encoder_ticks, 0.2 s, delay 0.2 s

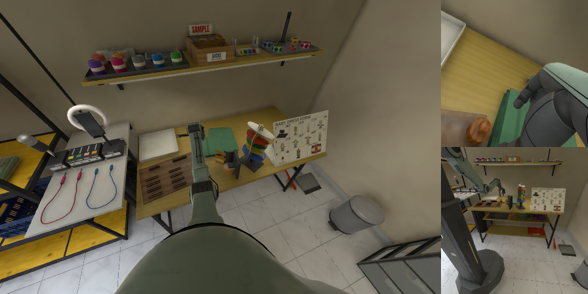R joints -1 39 66 -7 -69 12, 827 3 926, -1 0 -100, 98 -19 -1, 42, tips 19 14 149, 19 98 150, 8 52 89, -13 48 79. Torso joints 684. Base. Head -11 48. Camera 108 -14 1663, 66 -13 -74, -19 -98 0
2042,2492,2795,1967,1264,2181,42,19,14,149,19,98,150,8,52,89,-13,48,79,684,0,0,2048,1924,2592

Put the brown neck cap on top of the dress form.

2020,2491,2726,1952,1337,2204,42,19,14,149,19,98,150,8,52,89,-13,49,79,684,0,0,2048,1924,2592
